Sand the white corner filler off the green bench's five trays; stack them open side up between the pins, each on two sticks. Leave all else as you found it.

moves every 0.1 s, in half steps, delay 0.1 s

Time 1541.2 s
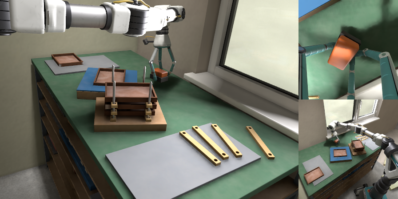C525 R525606537510598481575505566035t500458699i505514694m497514693e486528465

R498538496
hold
hold
Ri486482491m510478492
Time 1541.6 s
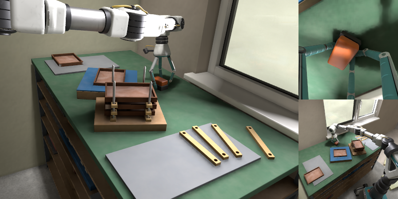C525 R526615537510598482575505566035t500458698i505514694m497514693e485531466

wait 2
R496500496t500517497i493490496m506491496
Rt500499500i499500500m500500501
R494498497i501500500m499500500
R494496497t500498500i501500500m499500500
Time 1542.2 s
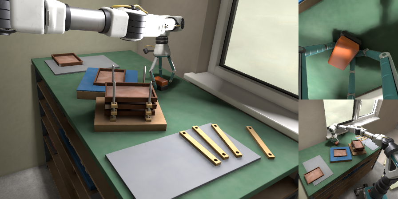C525 R526615537510598482575505566038t500457698i506516694m496516694e485531467

R495494494t500498500i502500500m499500499
R496492496t500498500i503501500m498500500
R498486496t500492501i518505503m484504503
R498478496t500487501i532509504m470509505
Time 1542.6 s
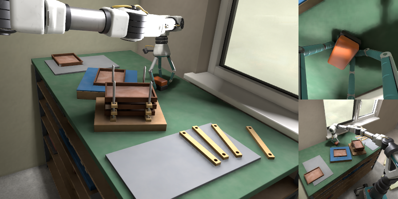C525 R525615537510598482575504566042t500454698i509517694m494516694e486531466

R498468496t500486501i532512504m467510505
R496462496t500492500i530510502m477506502
R496468498t500499500i518505501m489502501
Rt500503500i504499501m495500500
